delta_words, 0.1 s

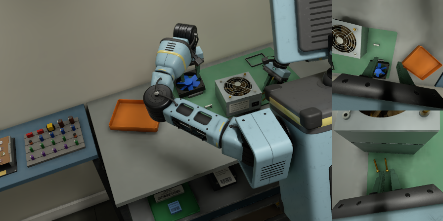R 299 1211 1255, -42 87 -26, -51 1 86, 17. L -32 1013 1165, 1 100 1, -97 1 -24, 52. Base. Camera 1235, -9 71 69, 99 13 0

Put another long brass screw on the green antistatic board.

R left 1 down 1 away 1 tipaway 0 open 1 L right 0 B500500500
